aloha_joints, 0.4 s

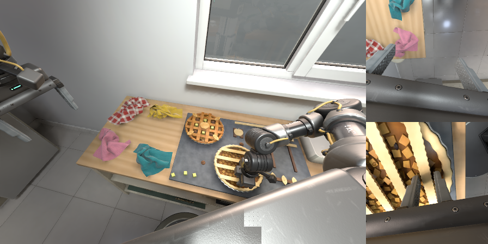R joints 63 58 -110 136 -67 -41 101, 251 -336 57, 0 0 -100, -87 48 0, 26. L joints 142 32 -119 119 -71 38 -143, 438 239 469, 1 0 -100, -70 71 0, 110. Torso joints 821. Base. Head -16 50. Camera 124 -22 732, 62 -18 -77, -28 -96 0
[2.474, 0.565, -2.070, 2.079, -1.238, 0.656, -2.497, 1.00, 1.091, 1.009, -1.919, 2.367, -1.177, -0.710, 1.765, 0.23, 0.821, 0.000, 0.000, 0.000, -0.279, 0.873]

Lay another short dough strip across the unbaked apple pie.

[2.475, 0.564, -2.069, 2.080, -1.238, 0.656, -2.495, 1.00, 1.161, 1.072, -1.901, 2.418, -1.224, -0.643, 1.770, 0.23, 0.821, 0.000, 0.000, 0.000, -0.281, 0.871]
